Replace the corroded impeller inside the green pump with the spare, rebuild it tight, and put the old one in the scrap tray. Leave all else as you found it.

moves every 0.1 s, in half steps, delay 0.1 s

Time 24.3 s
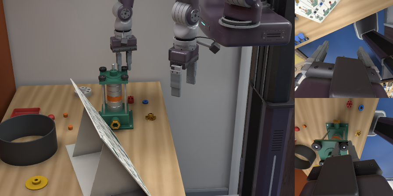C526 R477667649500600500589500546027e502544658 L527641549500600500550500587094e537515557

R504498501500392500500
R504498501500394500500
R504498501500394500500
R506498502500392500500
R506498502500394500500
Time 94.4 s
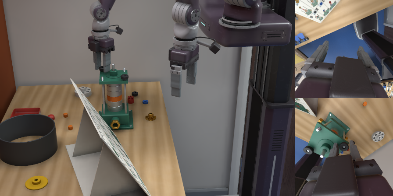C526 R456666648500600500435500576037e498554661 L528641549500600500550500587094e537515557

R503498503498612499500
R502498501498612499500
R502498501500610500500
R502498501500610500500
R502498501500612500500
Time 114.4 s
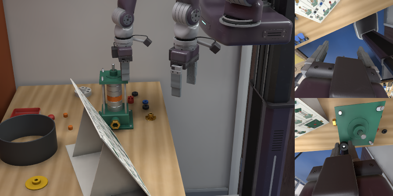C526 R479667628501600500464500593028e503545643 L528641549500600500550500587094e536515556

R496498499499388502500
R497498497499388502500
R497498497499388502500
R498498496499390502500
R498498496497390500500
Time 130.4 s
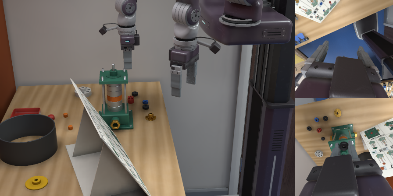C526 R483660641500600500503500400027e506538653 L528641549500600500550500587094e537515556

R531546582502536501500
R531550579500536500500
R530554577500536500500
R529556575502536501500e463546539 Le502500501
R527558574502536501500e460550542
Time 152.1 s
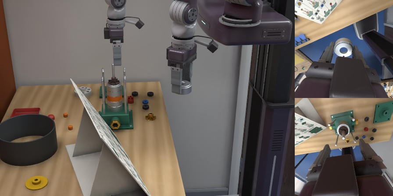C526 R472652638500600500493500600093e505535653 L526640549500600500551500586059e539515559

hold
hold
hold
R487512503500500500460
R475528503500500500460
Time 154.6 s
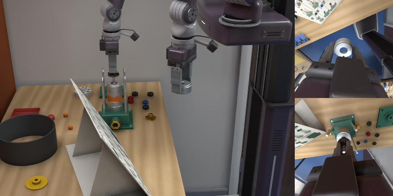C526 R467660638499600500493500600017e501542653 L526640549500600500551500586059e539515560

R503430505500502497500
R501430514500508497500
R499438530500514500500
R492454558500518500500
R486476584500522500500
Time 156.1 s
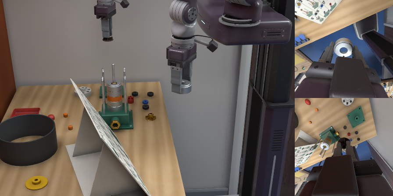C526 R460642678500600500528500596017e502528680 L526640549500600500551500586059e539515560

hold
hold
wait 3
B503500503
B510499512
R500498500 B521499525
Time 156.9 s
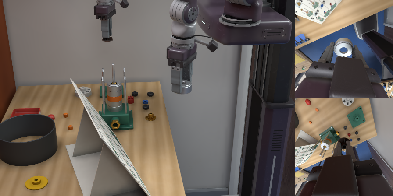C526 R458641676500600500527501596017e500528679 L526640549500600500549500587059e538515559

B533499538
B543499549
B550499557
B555499563
B558499567
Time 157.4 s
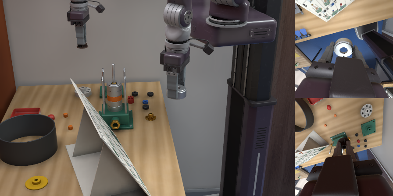C526 R429642650500600500508500600017e471529660 L519640537500600500533500595059e530515549

B560499569
B558500566
B554500562
B547499555
B539499545
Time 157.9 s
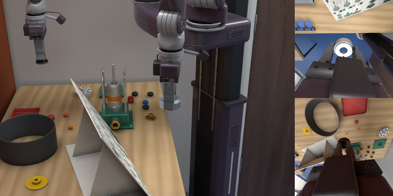C526 R401642609500600500485500599017e440528629 L515640520500600500510500600059e524515535

B528499532
B517499520
L506496505
hold
hold
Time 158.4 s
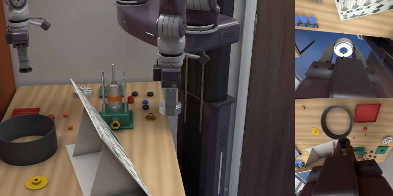C526 R396641597500600500478500598017e433528619 L516640516500600500503500600059e523515531

hold
hold
hold
hold
hold
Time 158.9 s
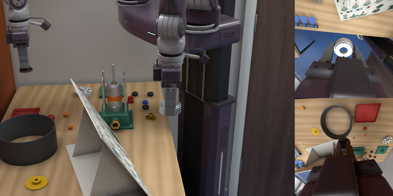C526 R396642597500600500479500598017e432528619 L515640515500600500503500600059e522515531

R497514516
R489534530
R479554545
R474566554
R472574560
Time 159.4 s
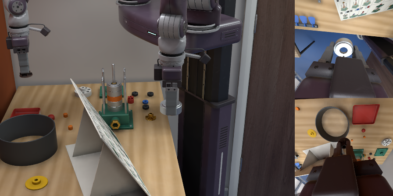C526 R392652605501600499478501598017e426536622 L516640516500600500503500600059e522515531

R472576563
R473574561
R473574561
R472574563
R472578563
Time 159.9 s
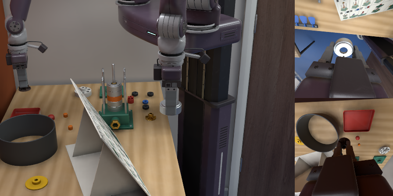C526 R385673621501600499478501598017e415554630 L516640516500600500503500600059e522515531

R472576560
R473578558
R475580552502500504500
R480586546
R486586533
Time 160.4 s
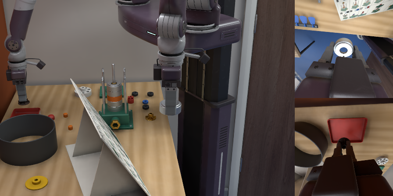C526 R378695635501600500478500598017e410576640 L516640516500600500503500600059e522515531

R489584522
R496568512
R499548504
R500528503
R502518501
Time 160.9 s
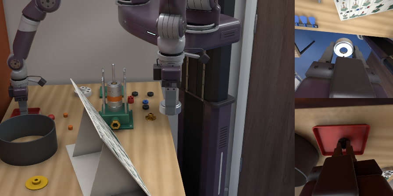C526 R377712638500600500478500598017e412594642 L515640516500600500503500600059e522515531

hold
hold
R502498501
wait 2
R503500500
R503502500
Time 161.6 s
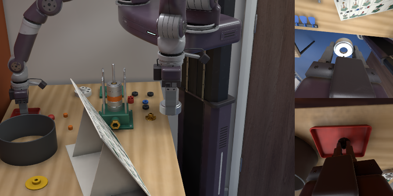C526 R377713638500600500478500598017e413596642 L516640516500600500503500600059e522515531

hold
hold
hold
R502498501
hold
hold
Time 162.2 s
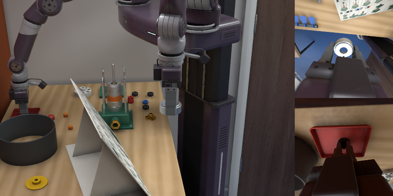C526 R377713638500600500478500598017e413596642 L516640516500600500503500600059e522515531

hold
R502498501500500500514
hold
hold
hold
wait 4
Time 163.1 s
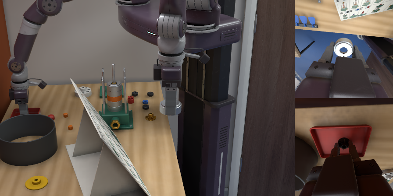C526 R377713638500600500478500598031e413596642 L516640516500600500503500600059e522515531

R503490500
R503468500500498500500
R505442497500494500500
R518418491500486500500
R530400486500482500540
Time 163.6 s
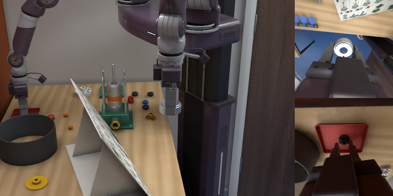C526 R378702637499600500473500596031e411583641 L515640516500600500503500600059e522515531

R538394479498480499540
R542396477500480497540
R545396477500478497523
R545400477501478498500
R545398477501480498500
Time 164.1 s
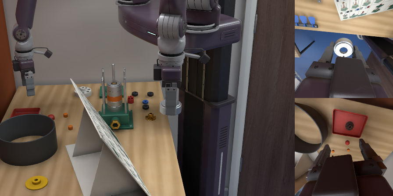C526 R388675631498600500456500590094e415553636 L516640516500600500503500600059e522515531

R546398475500480497500
R551404472500478497500
R559412468500478497500
R573426461500478497500
R584442455500478497500
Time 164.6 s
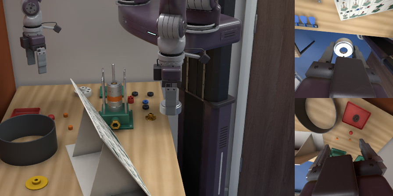C526 R402651623499600500439500580094e429529632 L516640516500600500503500600059e522515531

R591460448500478497500
R594476445500478497500
R598484446500478497500
R600486444500480497500
R600488444498480499500
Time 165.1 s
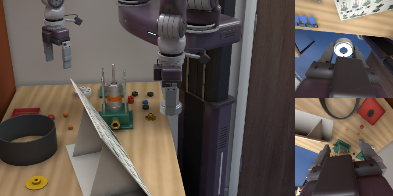C526 R427644608499600500425499566094e444520621 L516640516500600500503500600059e522515531

R600488444498478499500
R597488448500480497500
R588488453500482497500
R565490465498486499500
R542494480498492499500
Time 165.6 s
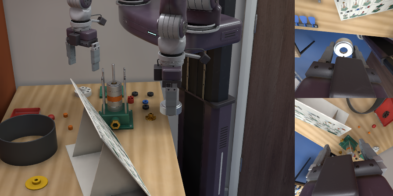C526 R449641595499600500415499553094e460517611 L516640516500600500503500600059e522515531

R522498492500496497500
R510498498
hold
hold
R500500503
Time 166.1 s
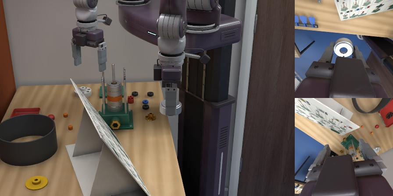C526 R451641593500600500414500552094e462517610 L516640516500600500503500600059e522515531

hold
hold
hold
B495501494
B485502482
B472504467
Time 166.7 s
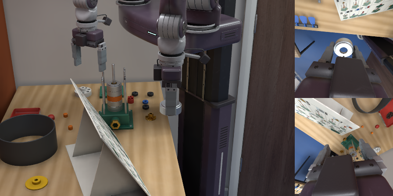C526 R452642595500600500415500553094e464517613 L515641516500600500504500600059e523515532

B461506453
B451509442
B443510433
B439511428
B439512427
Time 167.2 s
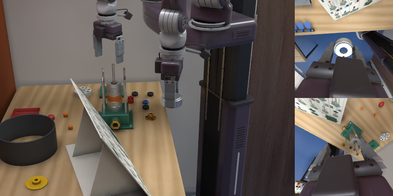C526 R472641620500600500427500569094e489517636 L518640530500600500524500597059e529515544

B440512428
B444510433
B451508442
B460507453
B472505467
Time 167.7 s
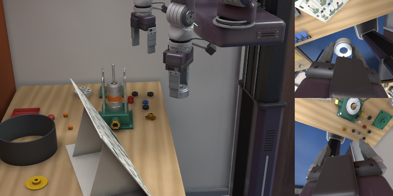C526 R502641642500600500446500584094e520517653 L525640544500600500547500588059e537515555

B484502481
hold
hold
hold
hold
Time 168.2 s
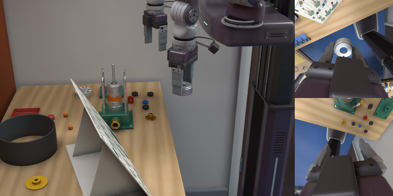C526 R507642645500600500450500587094e524517655 L525640546500600500551500586059e539515557

hold
R509496502499500502500
hold
hold
hold
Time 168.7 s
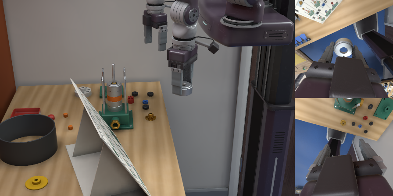C526 R508641645500600500450500587094e524517655 L526640546500600500551500586059e539515557

R500520503500500500477
R503544503
R504568501
R502582501e448572468
R502592501e445584466
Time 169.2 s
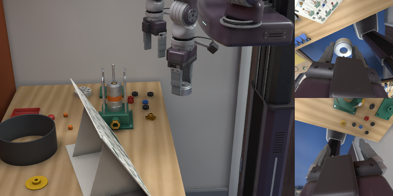C526 R507652645500600500450500587094e516528650 L526640546500600500551500586059e538515556

R500594500e450590472
R502598501e456596475
R503596503e467596481 Le502500501
R503596503
R502594501
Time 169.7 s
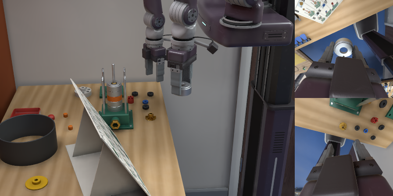C526 R507678645501600500450500587071e505554644 L526640546500600500551500586059e539515557

R502590501
R502582501
R502562501
R502538501
R500518500
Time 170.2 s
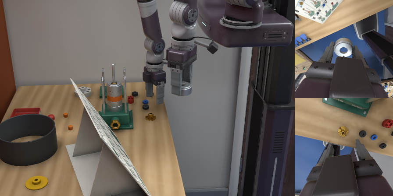C526 R508699645500600500450500587071e503573643 L526640546500600500551500586059e539515557

R502506501500500500500
hold
hold
hold
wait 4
R487514494500500500460
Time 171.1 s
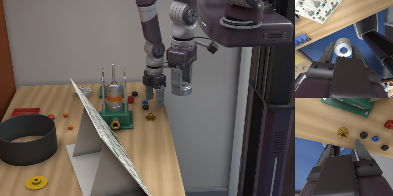C526 R508701645500600500450500587071e503574642 L526640546500600500551500586059e539515557

R475530490
R479542491
R488548496
R497542500
R502528501
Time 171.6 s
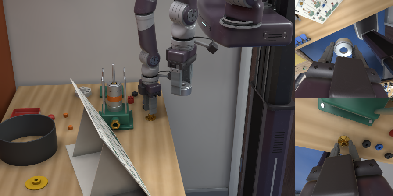C526 R503712643501600500450500587031e503585643 L526640546500600500551500586059e539515557

R502512501
hold
R502500501
R502500501499500502469
hold
hold
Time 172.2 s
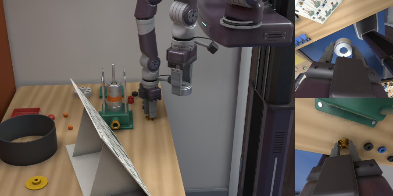C526 R503714643500600500450500587017e503587643 L526640546500600500551500586059e539515557

hold
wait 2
R502474501
R500450503
R496428502500506500500
R492412501501512498500
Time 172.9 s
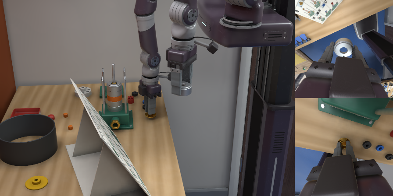C526 R503707643500600500450500587017e503577643 L526640546500600500551500586059e539515556

R478402498501516498500
R468398497501516498500
R464398497500516500500
R463396495500516500500e518408522 Le498500499
R463394495500518497500e524408525
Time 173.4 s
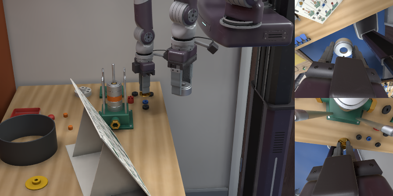C526 R495681642499600500463500593017e504552647 L526640546500600500551500586059e538515556

R464396497501518498500e524416527
R463398495500518500500e525424523
R457400496500516500500e521430522 Le505502504
R441414493501518498500
R424432489501520498500
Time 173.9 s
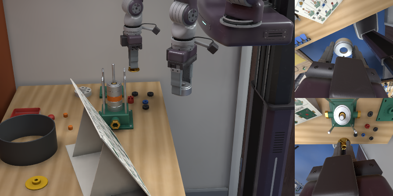C526 R484655640500600500478500598017e510532653 L526640546500600500551500586059e539515556

R412460488500518500500
R412484488499514502500
R432496491499510502500
R460500496499508502500
R483500499
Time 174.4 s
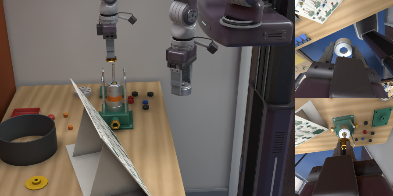C526 R463648637501600500491500600017e504537654 L525640546500600500551500586059e539515556

R496498502
hold
R502498501
hold
hold
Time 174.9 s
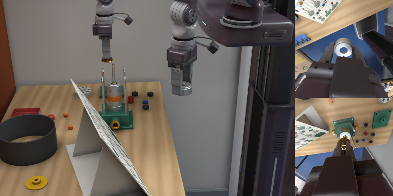C526 R462649637500600500493500600017e503537654 L526640546500600500551500586059e539515556

hold
hold
hold
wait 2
R518504507
R534508512
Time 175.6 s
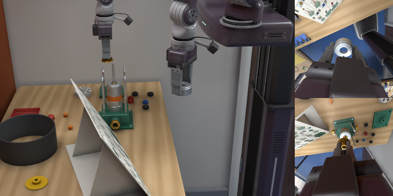C526 R462649637500600500493500600017e504537654 L526640546500600500551500586059e539515556

R530510511
R518512507
R507514504
R503514503
R500520503
